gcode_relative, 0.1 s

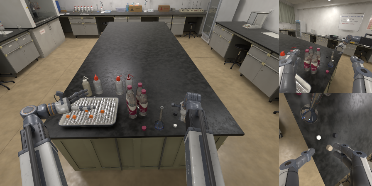R 644 -289 187, 42 -4 -91, 88 -22 42, 48, tips 0 -37 146, 12 28 147, -12 28 147. L 571 251 391, 48 -88 -7, -87 -48 7, 126, tips 0 75 145, 12 -74 147, -12 -74 147. Camera 47 -2 862, 77 -2 -64, -2 -100 0

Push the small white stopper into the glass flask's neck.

T1 G91 G1 X5.8 Y0.5 Z-13.3 A-1.1 B2.0 C3.6 S41.4
T1 M100 (thumb) 0.0 -6.8 0.0
